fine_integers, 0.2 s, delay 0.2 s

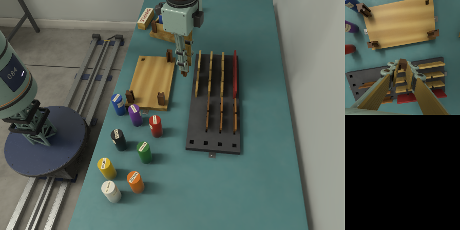R 879 2 117, 3 -1 -100, 29 96 0, 21. Camera 968 -684 775, -13 56 -82, 99 14 -5
87880,159,11716,4521,30812,-58,2069

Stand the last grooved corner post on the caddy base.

78943,5966,10990,2368,31342,-75,1094
